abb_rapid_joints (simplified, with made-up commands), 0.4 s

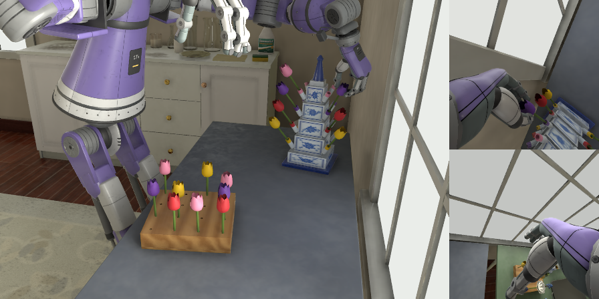R joints 105 64 -53 84 -115 92 -154, 538 -430 526, 0 0 -100, 97 -26 0, 96, tips 15 -12 123, 21 106 124, 4 106 125, -13 107 122. L joints 92 34 -70 70 54 -93 14, 577 268 295, -38 39 -84, -89 9 45, 21, tips 15 -28 125, 24 -65 126, 7 -64 125, -10 -41 64. Torso joints 495. Base. Camera 836 -944 622, -43 81 -40, 88 47 1
T_ROB_R: MoveAbsJ [104.8,63.8,-52.6,83.7,-114.9,92.3,-153.8], v10, fine, tool0;
T_ROB_R: g_MoveTo 96.0;
T_ROB_R: Set_thumb [14.9,-12.0,123.1];
T_ROB_R: Set_index [21.1,105.6,124.2];
T_ROB_R: Set_middle [3.9,106.3,125.3];
T_ROB_R: Set_ring [-12.5,106.7,121.6];
T_ROB_L: MoveAbsJ [92.1,34.2,-69.9,69.8,54.3,-92.8,13.9], v10, fine, tool0;
T_ROB_L: g_MoveTo 21.4;
T_ROB_L: Set_thumb [15.3,-28.4,124.7];
T_ROB_L: Set_index [24.0,-65.4,125.6];
T_ROB_L: Set_middle [6.7,-64.1,125.5];
T_ROB_L: Set_ring [-9.9,-40.9,63.9];
Set_torso [495.2];
Set_base [0.0,0.0,0.0];

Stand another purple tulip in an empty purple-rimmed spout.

T_ROB_L: MoveAbsJ [90.8,35.3,-69.9,71.3,54.1,-92.2,14.4], v30, fine, tool0;
T_ROB_L: g_MoveTo 19.1;
T_ROB_L: Set_thumb [15.2,-29.9,124.4];
T_ROB_L: Set_index [23.9,-64.6,125.5];
T_ROB_L: Set_middle [6.7,-63.2,125.2];
T_ROB_L: Set_ring [-9.9,-41.0,63.8];
Set_base [0.0,-0.1,0.0];
